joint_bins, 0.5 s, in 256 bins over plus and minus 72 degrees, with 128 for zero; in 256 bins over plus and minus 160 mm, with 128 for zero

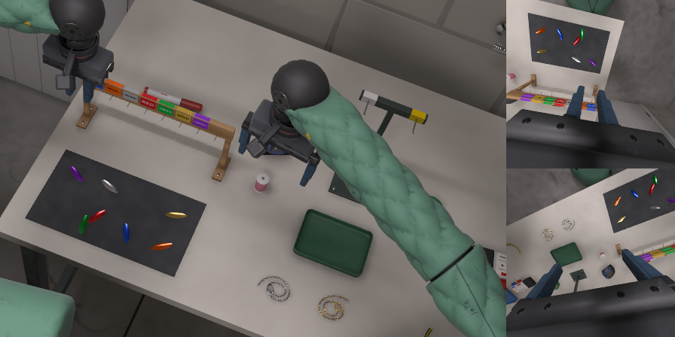R joints 124 48 -96 115 -62 97 -111, 619 -170 308, 0 0 -100, 0 100 0, 110. L joints 132 52 -107 123 -61 91 -107, 580 201 274, 0 0 -100, -10 99 0, 24. Torso joints 458. Camera -136 -308 1444, 53 12 -84, 45 -88 16

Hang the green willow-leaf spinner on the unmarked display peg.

128 128 128 128 128 128 128 255 123 123 123 146 120 112 158 56 129
